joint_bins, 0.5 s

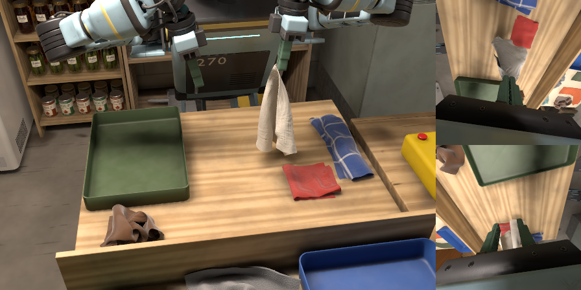R joints 137 39 -71 109 111 -98 -13, 440 -123 278, 11 22 -97, -99 1 -11, 36. L joints 143 27 -75 98 110 -101 -13, 459 75 308, 13 -14 -98, 99 0 13, 2. Torso joints 369. Base. Camera 1397 -199 832, -78 10 -62, 14 99 -1

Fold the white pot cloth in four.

84 168 142 133 142 165 91 84 130 123 129 113 128 128 120 2 128 128 128 128
